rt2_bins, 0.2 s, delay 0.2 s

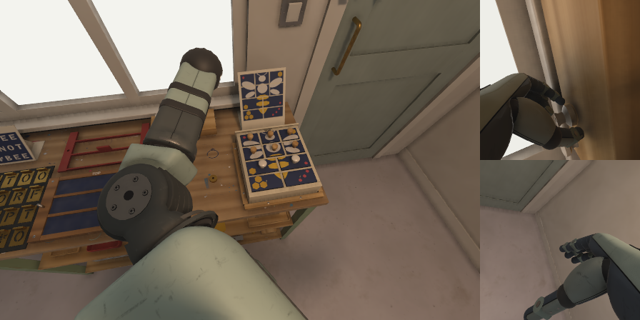R 430 -356 359, 0 0 -100, 100 0 0, 81, tips 13 -10 103, 18 89 104, 3 90 105, -11 90 102. L 317 689 54, -40 60 -70, -84 -55 0, 24, tips 12 -14 104, 13 -65 105, 5 -36 62, -8 -33 56. Base. Head 47 58. Camera 101 52 714, 36 38 -85, 73 -69 0

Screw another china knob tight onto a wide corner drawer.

0 128 128 128 128 128 128 0 128 128 128 128 128 128 128 128 128 128 128 128 128 128 128 128 128 128 201 128 127 128 128 129 128 128 128 128 128 128 128 128 128 128 128 128
